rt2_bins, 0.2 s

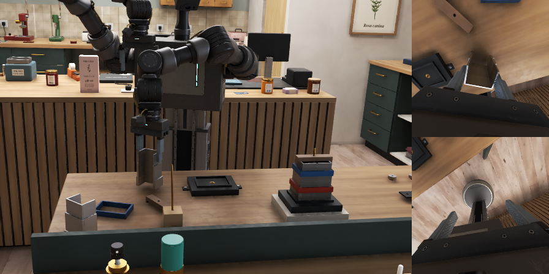R 298 -111 339, 0 0 -100, 0 -100 0, 110. L 594 3 113, 0 0 -100, -28 -96 0, 58. Base. Camera 1940 341 596, -95 -12 -29, -13 99 4

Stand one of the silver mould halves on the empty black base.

0 128 128 128 128 128 128 0 124 128 149 128 128 92 139 128 128 128
